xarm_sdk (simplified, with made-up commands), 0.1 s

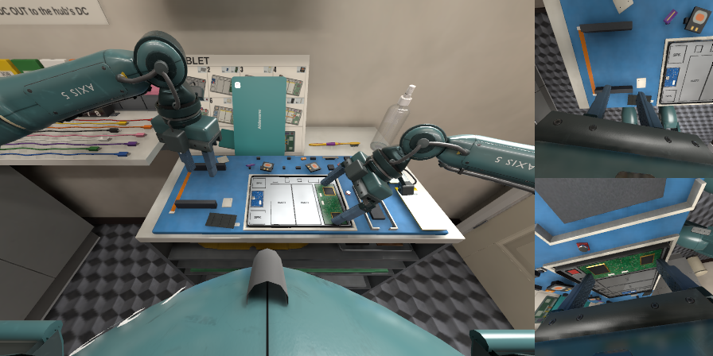R 384 -161 32, 0 57 -82, -100 0 0, 109. L 407 149 116, 0 0 -100, -28 -96 0, 45. Base. Head 0 46. Camera 110 0 389, 70 0 -72, 0 -100 0
right.set_servo_cartesian([384.1, -160.9, 31.8, 180.0, 34.8, -89.9])
right.set_gripper_position(839)
left.set_servo_cartesian([407.1, 149.4, 116.2, -179.7, 0.0, -16.3])
left.set_gripper_position(348)
base.move(0.0, 0.0, 0.0)
head.move(0.0, 45.8)

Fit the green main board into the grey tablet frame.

right.set_servo_cartesian([384.1, -161.9, 46.8, 180.6, 34.8, -89.0])
right.set_gripper_position(777)
left.set_servo_cartesian([407.1, 149.3, 116.2, -179.7, 0.0, -16.3])
base.move(0.2, 0.0, 0.0)
